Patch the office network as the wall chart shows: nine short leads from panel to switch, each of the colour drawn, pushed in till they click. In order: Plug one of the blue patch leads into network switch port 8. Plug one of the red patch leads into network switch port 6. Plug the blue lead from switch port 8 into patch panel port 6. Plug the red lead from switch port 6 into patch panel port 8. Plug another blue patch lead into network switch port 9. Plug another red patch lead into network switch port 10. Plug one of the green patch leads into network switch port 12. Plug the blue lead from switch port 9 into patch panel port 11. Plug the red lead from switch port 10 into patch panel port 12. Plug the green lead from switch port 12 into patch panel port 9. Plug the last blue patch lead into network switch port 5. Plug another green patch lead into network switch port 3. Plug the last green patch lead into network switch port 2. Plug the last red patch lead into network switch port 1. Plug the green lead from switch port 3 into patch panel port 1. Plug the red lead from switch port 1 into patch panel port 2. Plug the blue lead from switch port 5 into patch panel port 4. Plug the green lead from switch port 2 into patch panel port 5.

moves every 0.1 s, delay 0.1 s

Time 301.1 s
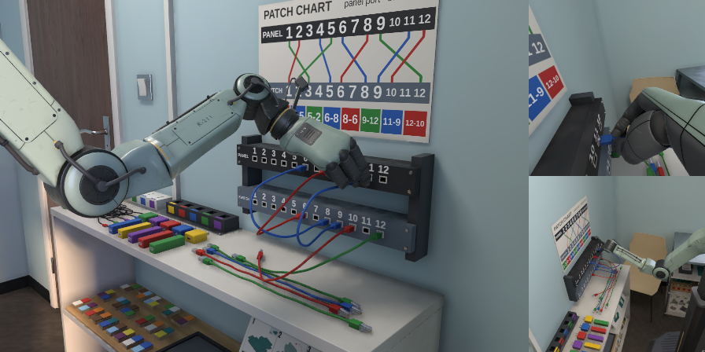C511 R546540469560573533547500412000t514552646i522567649m508554576r486552567e435530422

R499499500t506494501i500501499m500499509r500497509
R497496499t505483503i498511501m500499508r500500509
R493489498501498499500t505482503i497513501r500499507
R488484497500498498500t505483502i498511501m500500503r500499505
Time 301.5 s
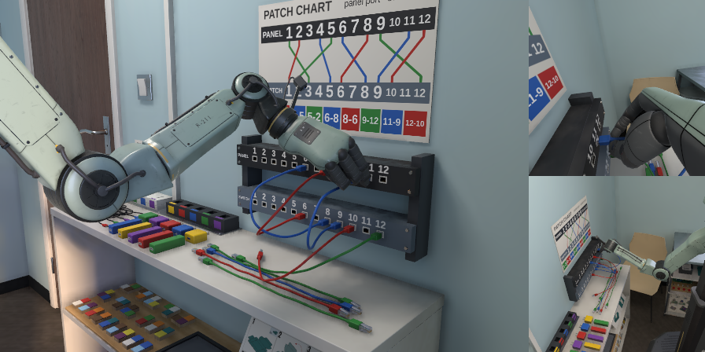C511 R545538468560573534549501413007t519538648i521575650m508553584r486550577e434532421

R481483501498497499500t501494500i499504500m500500503
R474482509496495499500t499500500i500499500
R465485521492492499500t499503500i500499500m500500503
R457491533490488499500i500499500
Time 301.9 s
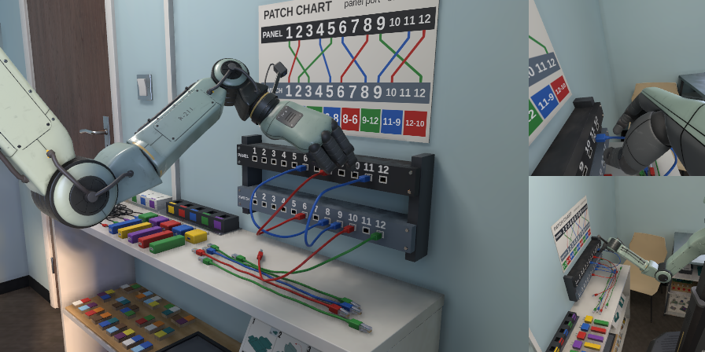C511 R533531472558574534555494417014t519533649i520579650m508552588r486548580e428534421

R450499543488484500500m500500502
R446507548488482502500
R447518548489480503500
R451529545491478505500
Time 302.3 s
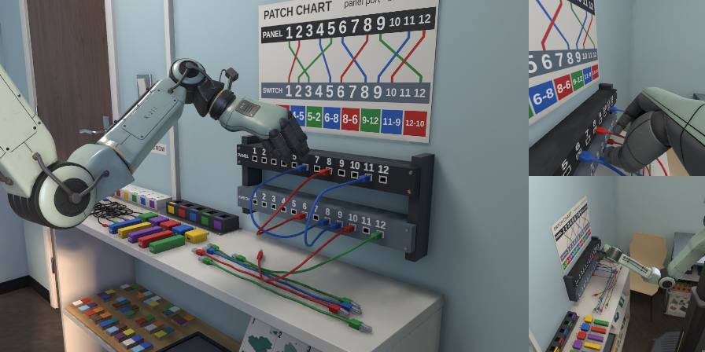C511 R510533492548581534575482436013t520534649i520579650m508552589r486548580e418536425

R458542537494478506500
R467550529497479507500
R477560519500479508500
R484565512502479508500
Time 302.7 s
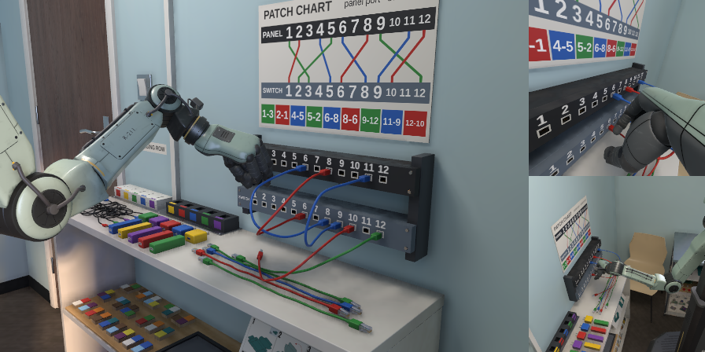C511 R494555506528587541592487464012t520534649i520579650m508552589r486548580e411541418

R493565502504480508500
R502560494505482508500
R510546486505487506500
R515531482504492504500
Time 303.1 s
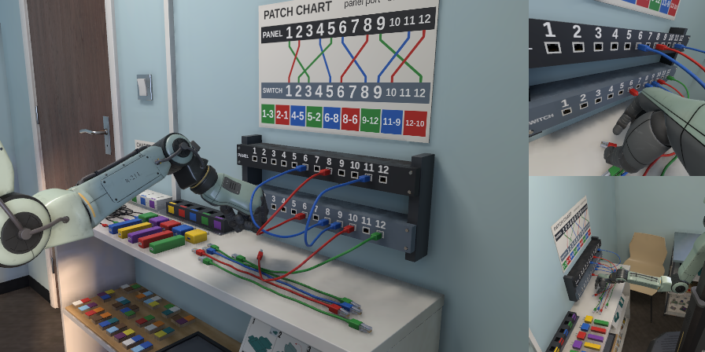C511 R493580505507587550599498489012t519534649i520579650m508552589r486548580e409544406

R515515484502496502500
R512505488501499501500
R506500494
R502500498
